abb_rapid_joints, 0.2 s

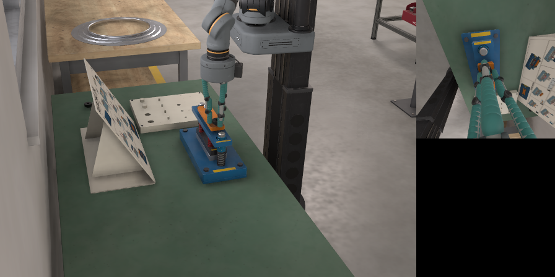R joints -73 12 53 69 -19 68 -90, 335 557 168, 0 0 -100, 75 66 0, 29. Torso joints 854. Base. Camera 643 1928 879, -18 -86 -48, -98 20 1
MoveAbsJ [-72.8,12.3,52.8,69.0,-18.5,68.2,-89.7], vmax, fine, tool0;
g_MoveTo 28.6;
Set_torso [853.9];
Set_base [0.0,0.0,0.0];

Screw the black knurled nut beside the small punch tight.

MoveAbsJ [-75.6,15.8,53.2,68.3,-18.7,68.6,-64.6], vmax, fine, tool0;
g_MoveTo 24.1;
Set_base [0.0,0.1,0.0];
